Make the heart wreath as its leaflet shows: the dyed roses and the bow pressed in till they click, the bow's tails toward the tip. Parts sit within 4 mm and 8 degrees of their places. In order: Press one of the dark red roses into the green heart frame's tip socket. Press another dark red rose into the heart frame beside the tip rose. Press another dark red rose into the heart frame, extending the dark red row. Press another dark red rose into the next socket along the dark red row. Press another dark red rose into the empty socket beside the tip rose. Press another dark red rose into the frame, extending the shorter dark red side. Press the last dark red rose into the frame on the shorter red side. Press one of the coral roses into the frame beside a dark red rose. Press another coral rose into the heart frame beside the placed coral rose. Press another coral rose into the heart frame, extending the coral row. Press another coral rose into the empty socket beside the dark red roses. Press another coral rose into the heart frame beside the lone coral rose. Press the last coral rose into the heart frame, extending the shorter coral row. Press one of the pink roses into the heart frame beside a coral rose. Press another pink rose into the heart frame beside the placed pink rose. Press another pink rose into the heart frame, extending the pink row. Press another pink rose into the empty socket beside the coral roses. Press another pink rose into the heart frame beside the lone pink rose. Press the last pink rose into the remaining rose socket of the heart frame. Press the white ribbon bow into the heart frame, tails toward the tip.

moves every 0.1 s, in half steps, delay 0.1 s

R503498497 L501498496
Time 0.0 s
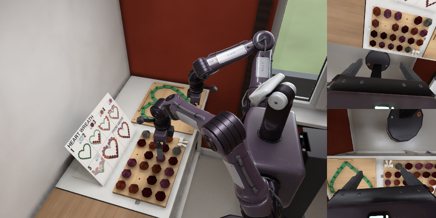C543 R530741514500600500478500402110e602651522 L489723437500600500522500598110e533629370

R501492496 L501494496
R501480498e496482500 L503480499e499484504
R503464499e496464500 L503462499e499466504
R503452497e496456499 L501452496e499458504
R503448497e497456497 L501450496e501460503
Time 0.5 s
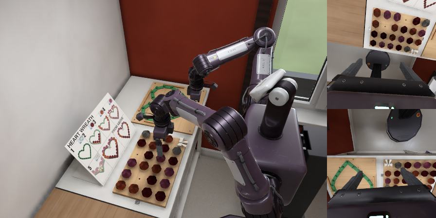C543 R530733514500600500478500402110e602644521 L489715437500600500522500598110e533622369

R501454496e496458499 L503456497e499462504
R501462498e495462502 L503462497e496464505
R501472498e492464505 L501472496e493466506
R503484499e492478503 L501486498e493478506
R503496497
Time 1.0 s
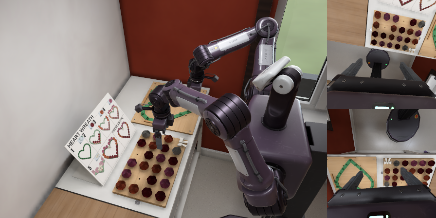C543 R530724514500600500478500402110e602634522 L489706437500600500522500598110e533612370

hold
hold
hold
hold
B500496505
